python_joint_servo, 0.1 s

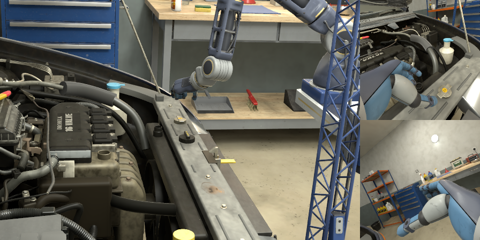R joints 36 51 19 140 -61 -87 58, 621 -70 1018, 29 95 -9, 92 -26 29, 81, tips 13 -10 103, 18 89 104, 3 90 105, -11 90 102. L joints 76 50 -13 121 120 56 -111, 375 586 864, 62 -17 -77, -29 -96 -1, 36, tips 12 -6 104, 13 -73 105, 5 -37 62, -9 -34 56. Torso joints 564. Camera -1514 973 1439, 93 -19 -32, -18 -98 5
right.servo_j([0.634, 0.886, 0.332, 2.442, -1.062, -1.525, 1.018])
right.gripper.move(0.081)
right.move_thumb(0.013, -0.010, 0.103)
right.move_index(0.018, 0.089, 0.104)
right.move_middle(0.003, 0.090, 0.105)
right.move_ring(-0.011, 0.090, 0.102)
left.servo_j([1.333, 0.880, -0.222, 2.120, 2.102, 0.974, -1.934])
left.gripper.move(0.036)
left.move_thumb(0.012, -0.006, 0.104)
left.move_index(0.013, -0.073, 0.105)
left.move_middle(0.005, -0.037, 0.062)
left.move_ring(-0.009, -0.034, 0.056)
torso.move(0.564)

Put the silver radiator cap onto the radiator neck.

right.servo_j([0.635, 0.886, 0.332, 2.443, -1.063, -1.525, 1.018])
left.servo_j([1.246, 0.921, -0.250, 2.081, 2.206, 0.875, -2.008])
left.gripper.move(0.037)
left.move_thumb(0.012, -0.005, 0.104)
left.move_index(0.013, -0.074, 0.105)
